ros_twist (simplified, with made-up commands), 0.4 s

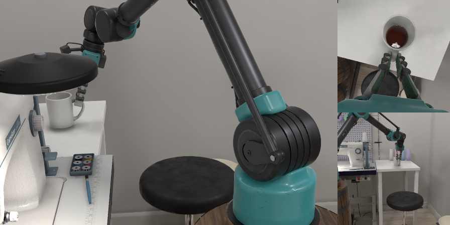R 666 -650 842, 31 3 -95, 8 -100 -1, 13. Camera 476 907 1374, -5 -93 -35, -100 6 -2

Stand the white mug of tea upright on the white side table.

twist: {linear: {x: 0.001, y: 0.000, z: -0.010}, angular: {x: 0.00, y: -0.01, z: 0.00}}
gripper: {position: 0.000}
